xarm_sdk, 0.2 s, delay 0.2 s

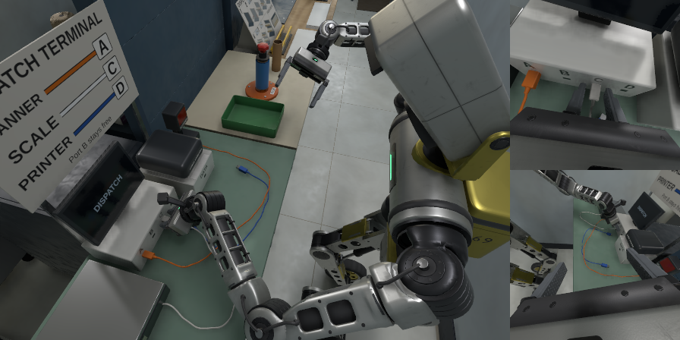R 362 -266 267, 23 84 -48, 91 0 42, 110. L 629 130 54, 70 1 -71, 1 -100 0, 34. Base. Camera 279 437 778, 18 -60 -78, -96 -29 0
right.set_servo_cartesian([362.2, -266.1, 266.7, 139.2, -50.1, 123.3])
right.set_gripper_position(850)
left.set_servo_cartesian([629.2, 130.1, 54.3, -179.8, -44.7, 0.3])
left.set_gripper_position(261)
base.move(0.0, 0.0, 0.0)

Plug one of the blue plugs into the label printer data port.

right.set_servo_cartesian([361.6, -280.9, 266.6, 139.3, -50.1, 123.3])
left.set_servo_cartesian([600.9, 104.2, 86.0, -180.0, -44.9, -0.6])
left.set_gripper_position(300)
